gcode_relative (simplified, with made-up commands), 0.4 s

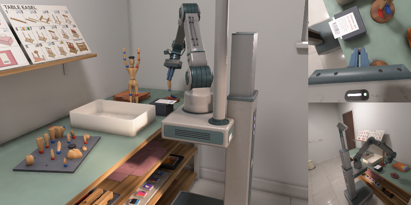R 365 -353 191, 12 43 -90, 96 -28 -1, 5. Base. Camera -362 1367 564, 42 -86 -27, -90 -43 -3

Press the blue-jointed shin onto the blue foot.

G91 G1 X4.5 Y-116.4 Z-25.2 A-0.1 B-0.3 C0.9 S0.0
